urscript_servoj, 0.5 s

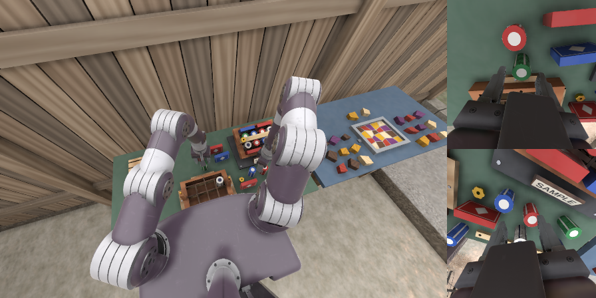R joints 32 35 39 106 -35 -1 -32, 307 -339 113, 1 1 -100, 58 -82 0, 57. L joints -31 74 -9 92 0 23 16, 444 -41 91, -1 0 -100, -26 -97 0, 57. Torso joints 887. Base. Camera 7 -23 908, 50 -16 -85, -31 -95 0
servoj([0.5518, 0.6175, 0.6872, 1.8453, -0.6149, -0.0160, -0.5547]) # right
rq_move(100) # right
servoj([-0.5387, 1.2848, -0.1522, 1.6113, -0.0003, 0.4037, 0.2772]) # left
rq_move(100) # left
set_torso([0.887])
set_base([0.000, 0.000, 0.0000])

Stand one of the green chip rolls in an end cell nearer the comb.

servoj([0.6215, 0.7087, 0.6901, 1.7371, -0.6701, -0.0062, -0.6112]) # right
servoj([-0.5381, 1.2828, -0.1510, 1.6146, 0.0003, 0.4017, 0.2767]) # left
set_base([0.000, 0.000, -0.0001])
